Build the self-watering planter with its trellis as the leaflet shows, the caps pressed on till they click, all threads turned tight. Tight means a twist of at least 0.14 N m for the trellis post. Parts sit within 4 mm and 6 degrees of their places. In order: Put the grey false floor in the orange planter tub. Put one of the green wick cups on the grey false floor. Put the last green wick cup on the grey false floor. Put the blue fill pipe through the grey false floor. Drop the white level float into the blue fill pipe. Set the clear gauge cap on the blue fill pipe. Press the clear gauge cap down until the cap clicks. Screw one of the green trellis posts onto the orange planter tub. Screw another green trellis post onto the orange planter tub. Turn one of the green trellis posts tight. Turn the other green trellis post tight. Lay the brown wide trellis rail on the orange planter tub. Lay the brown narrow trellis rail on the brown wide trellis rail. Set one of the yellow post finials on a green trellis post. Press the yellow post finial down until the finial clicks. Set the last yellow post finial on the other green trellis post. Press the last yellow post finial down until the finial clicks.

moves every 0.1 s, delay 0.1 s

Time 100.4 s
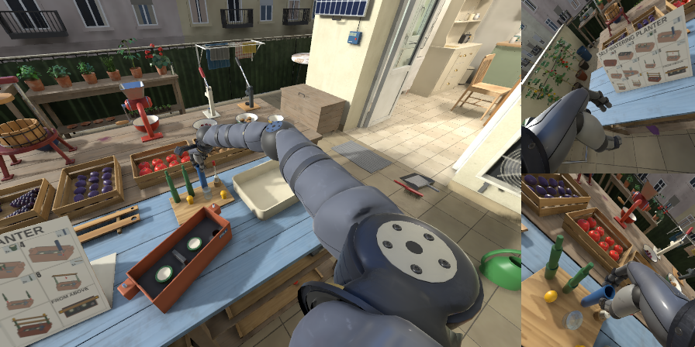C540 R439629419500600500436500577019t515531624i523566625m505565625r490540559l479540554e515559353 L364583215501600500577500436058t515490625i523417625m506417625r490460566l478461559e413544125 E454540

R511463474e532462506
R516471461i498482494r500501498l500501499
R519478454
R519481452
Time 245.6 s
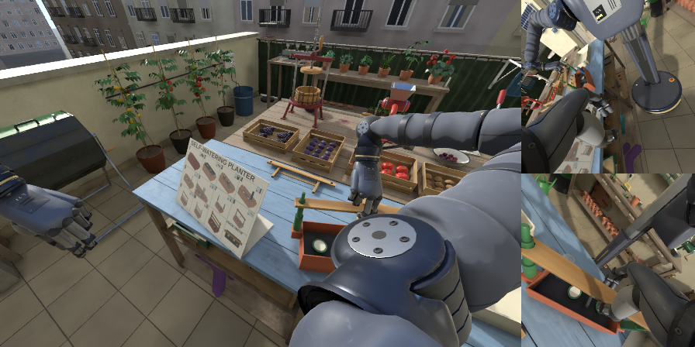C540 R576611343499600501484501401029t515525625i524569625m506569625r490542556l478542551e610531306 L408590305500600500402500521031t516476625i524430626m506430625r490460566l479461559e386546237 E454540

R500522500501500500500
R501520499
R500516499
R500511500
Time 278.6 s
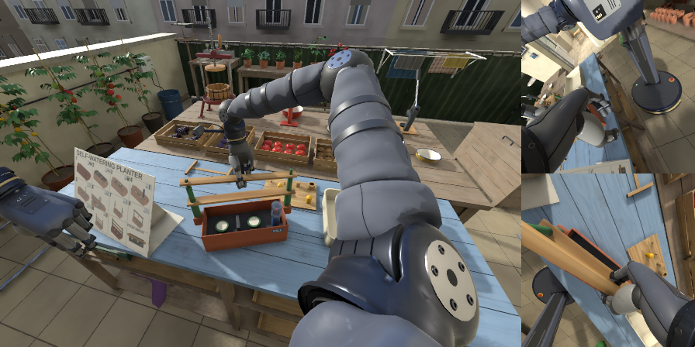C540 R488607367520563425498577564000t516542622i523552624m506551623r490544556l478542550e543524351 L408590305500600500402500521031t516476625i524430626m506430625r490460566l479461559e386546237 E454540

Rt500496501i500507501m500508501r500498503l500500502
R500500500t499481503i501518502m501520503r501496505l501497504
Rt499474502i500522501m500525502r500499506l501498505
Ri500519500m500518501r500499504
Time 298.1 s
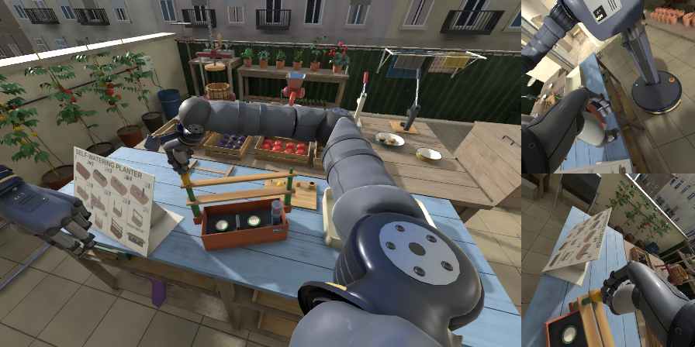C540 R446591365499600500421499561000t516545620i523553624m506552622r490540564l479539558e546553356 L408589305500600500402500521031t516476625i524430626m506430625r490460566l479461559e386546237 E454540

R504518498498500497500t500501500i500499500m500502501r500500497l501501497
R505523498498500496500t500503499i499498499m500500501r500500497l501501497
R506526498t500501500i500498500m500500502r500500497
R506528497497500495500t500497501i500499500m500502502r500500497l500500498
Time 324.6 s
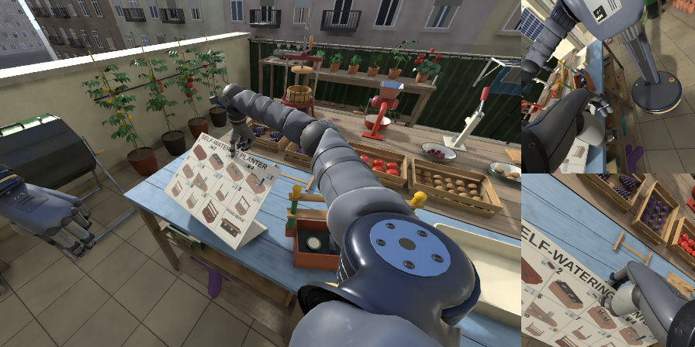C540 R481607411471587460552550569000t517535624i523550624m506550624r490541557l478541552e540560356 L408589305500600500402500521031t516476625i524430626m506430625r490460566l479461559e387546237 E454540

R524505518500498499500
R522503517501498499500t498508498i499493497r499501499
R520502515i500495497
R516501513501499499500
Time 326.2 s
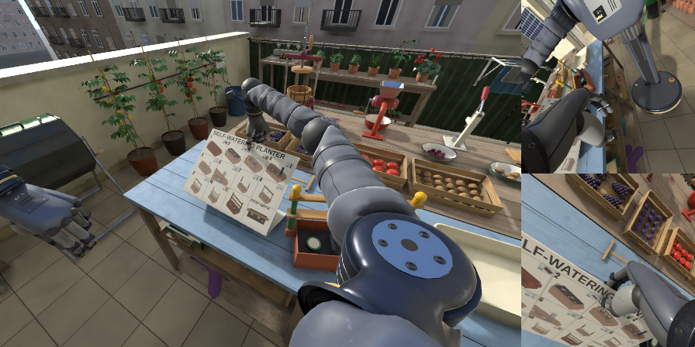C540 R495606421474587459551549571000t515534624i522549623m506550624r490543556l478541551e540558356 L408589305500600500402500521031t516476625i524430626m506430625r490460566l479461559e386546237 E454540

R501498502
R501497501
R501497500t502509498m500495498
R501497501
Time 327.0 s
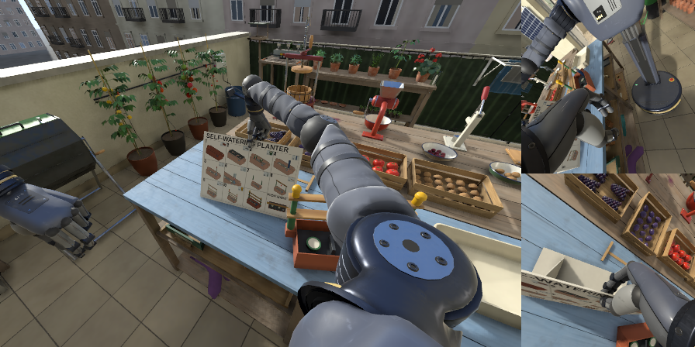C540 R496604422474587459551549571000t514535625i522547623m506551625r490543556l478541551e539557356 L408589305500600500402500521031t516476625i524430626m506430625r490460566l479461559e386546237 E454540

hold
R500499500
hold
R500499499500501500500
R500499499500504500500
R501499500500506500500
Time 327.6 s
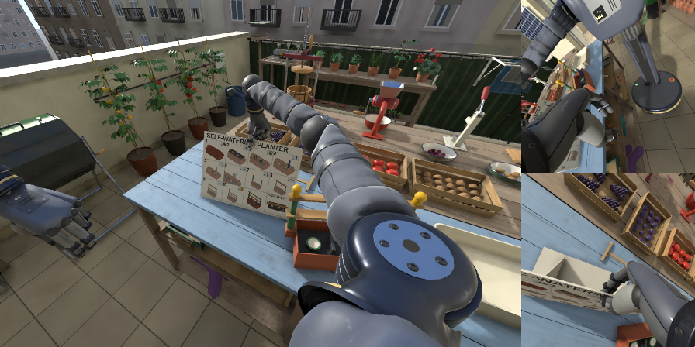C540 R496604422473587459552549570000t514535625i522547623m507551625r490543556l478541551e539557356 L408589305500600500402500521031t516476625i524430626m506430625r490460566l479461559e386546237 E454540

R501500500500507500500
R501501500500508500500
R502501501500508500500
R503502503500508500500
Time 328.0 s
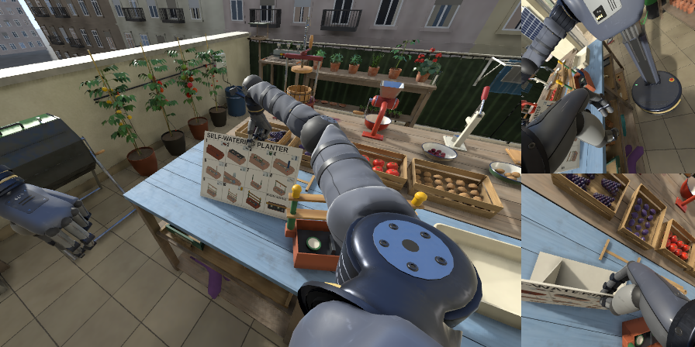C540 R496604423469587462559549564000t514534625i522547622m507551625r490543556l478541551e539557356 L408589305500600500402500521031t516476625i524430626m506430625r490460566l479461559e386546237 E454540

R503503504500507500500t503511496i499496498m499493496
R502504504500505500500
R502504504
R502503504
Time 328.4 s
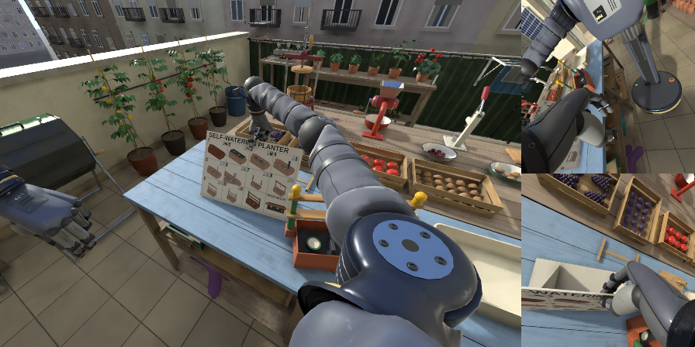C540 R497606425465587465564549559000t514534624i522546622m506551625r490543556l478541551e538558356 L408589305500600500402500521031t516476625i524430626m506430625r490460566l479461559e386546237 E454540

R501502503
R501501502
hold
hold
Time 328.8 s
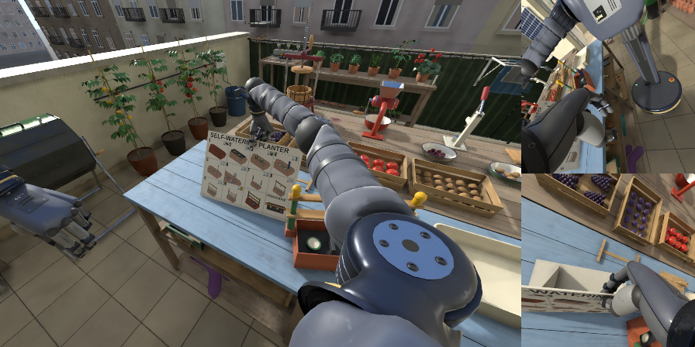C540 R498607426465587465564549559000t514534624i522546622m506551625r490543556l478541551e536557356 L408589305500600500402500521031t516476625i524430626m506430625r490460566l479461559e386546237 E454540

hold
Rt502506498i500498499m500496498
Rt500501500i500501500m500500501
Rt500499500i500502500m500502500
Rt500498500i500503500m500503500
Rt500497499i500504500m500504499
Rt501493500i501511502m500511500r500499502l500499501
Rt501486500i501521503m500519500r500498504l500499504
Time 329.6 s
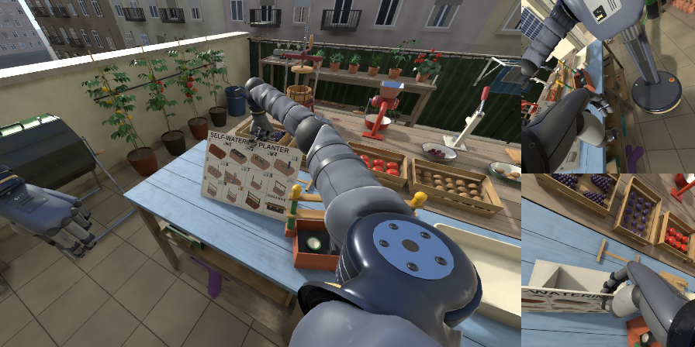C540 R498607426465587465564549559006t513531624i522549622m507554625r490543556l478541551e536557356 L408589305500600500402500521031t516476625i524430626m506430625r490460566l479461559e386546237 E454540

Rt501490500i501520503m500517501r500499503l500499503
Rt501495500i501514502r500499506l501499505
Rt501499500l501499504
Ri501503500r500499505l501499504
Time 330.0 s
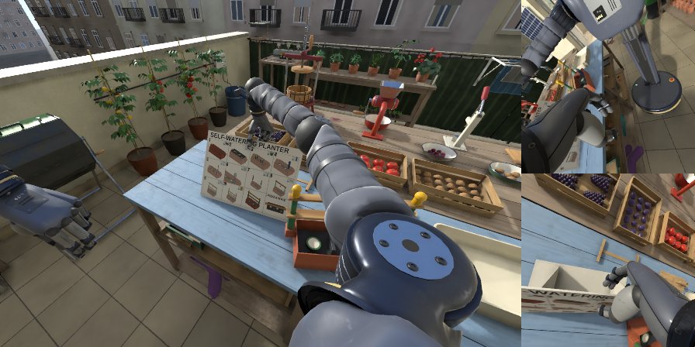C540 R498607426465587465564549559038t514519624i523571625m507573625r490541561l478540555e536557356 L408589305500600500402500521031t516476625i524430626m506430625r490460566l479461559e386546237 E454540

Rr500500502
Rr500500502
Rr500500501
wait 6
R501495502501498499500
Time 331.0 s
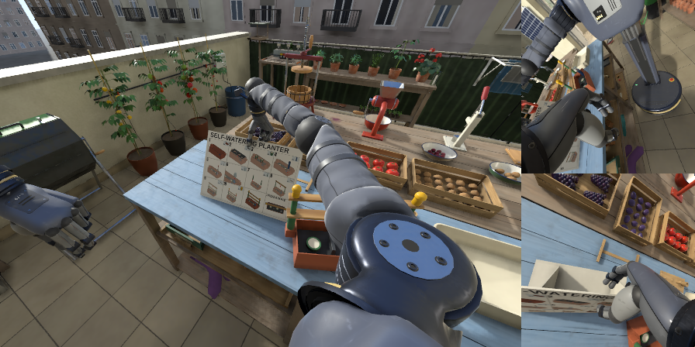C540 R498607426465587465564549559040t515519624i524574625m507574625r490540566l479539559e536557356 L408589305500600500402500521031t516476625i524430626m506430625r490460566l479461559e386546237 E454540

R502486506503495498500
R503478506505493496500e501486501
R503474502506493495500
R505470493507493495500
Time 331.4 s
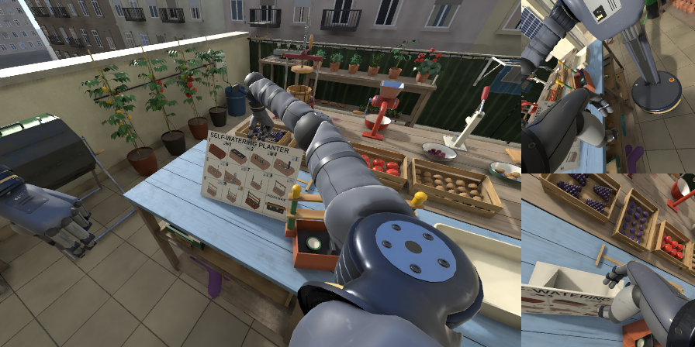C540 R499601428471590467562544565040t515519624i524574625m507574625r490540566l479539559e535554356 L408589305500600500402500521031t516476625i524430626m506430625r490460566l479461559e386546237 E454540

R506466483508493494500
R508466474508494494500t500492500i500508500m500509500
R509471465507495495500t500485500i500515500m500515500
R511477459506496496500t500487500
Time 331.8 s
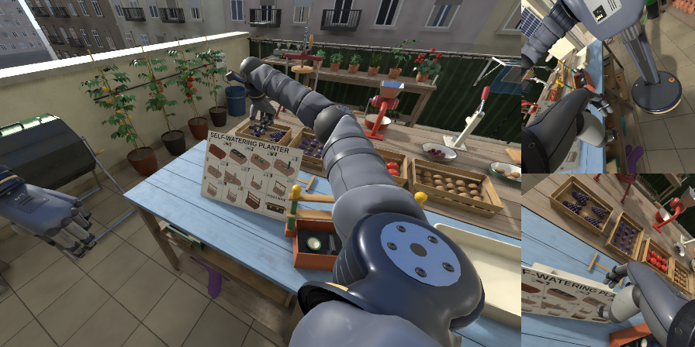C540 R502588422482595475558530575044t515517624i524576625m507576626r490540566l479539559e548551355 L408589305500600500402500521031t516476625i524430626m506430625r490460566l479461559e386546237 E454540

R512481457506497496500
R512483456506497496500
R512484455506497496500e527496491
R511485457505498496500e523494491
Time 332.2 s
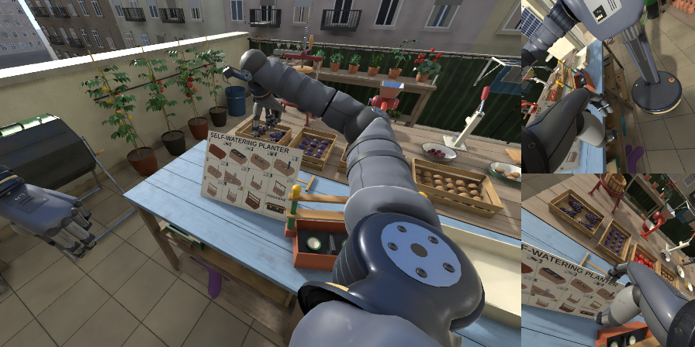C540 R507579404490598486556518581069t515505624i524589625m507589625r490540566l479539559e564551351 L408589305500600500402500521031t516476625i524430626m506430625r490460566l479461559e386546237 E454540

R509485462504498497500e519486491
R508487467504498497500e519480490
R508489471503498497500e516478490
R507492476502498498500e512481491
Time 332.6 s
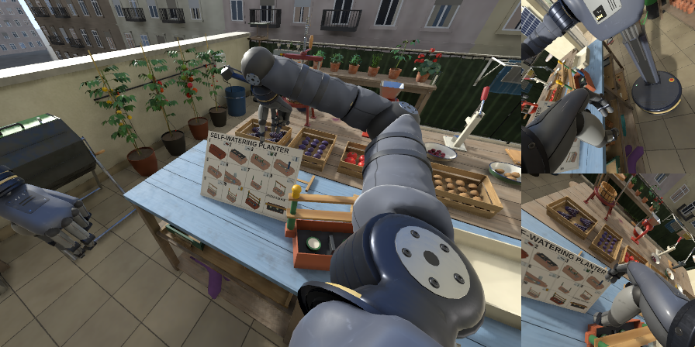C540 R511572387495600494554507584069t515504624i524589625m507589625r490540566l479539559e574545347 L408589305500600500402500521031t516476625i524430626m506430625r490460566l479461559e386547237 E454540

R504495487501499499500e506489495
R501498496
hold
hold
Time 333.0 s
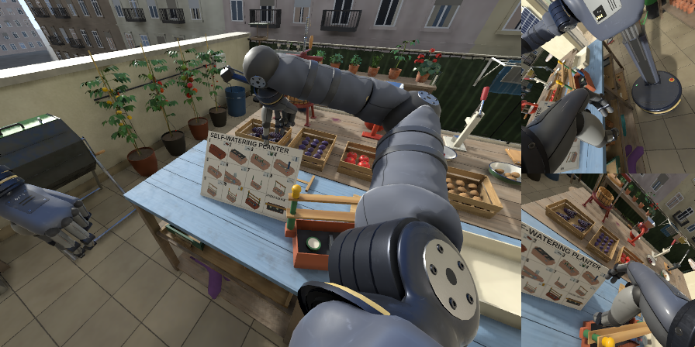C540 R513570380498600497553504585069t515504624i524589625m507589625r490540566l479539559e577540344 L408589305500600500402500521031t516476625i524430626m506430625r490460566l479461559e386547237 E454540

hold
hold
hold
hold
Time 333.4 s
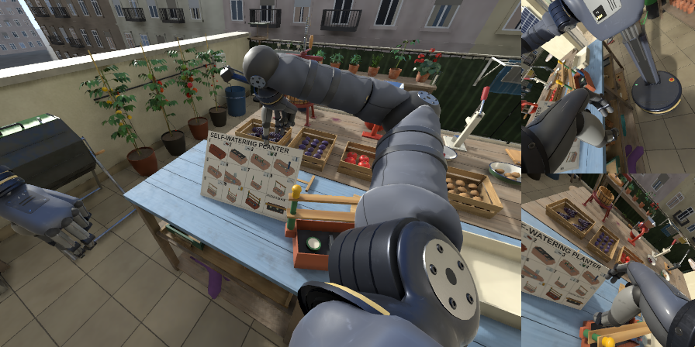C540 R513570380498600496553505585069t515504624i524589625m507589625r490540566l479539559e577540344 L408589305500600500402500521031t516476625i524430626m506430625r490460566l479461559e386547237 E454540

hold
hold
hold
hold
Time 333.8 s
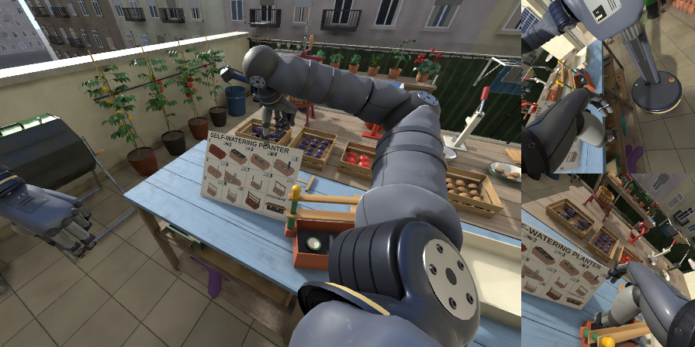C540 R513570380498600496553505585069t515504624i524589625m507589625r490540566l479539559e577540344 L408589305500600500402500521031t516476625i524430626m506430625r490460566l479461559e386547237 E454540

hold
hold
hold
hold
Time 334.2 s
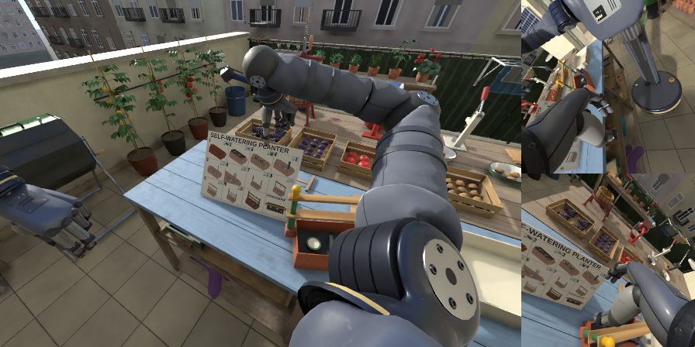C540 R513570380498600496553505585069t515504624i524589625m507589625r490540566l479539559e577540344 L408589305500600500402500521031t516476625i524430626m506430625r490460566l479461559e386547237 E454540

done
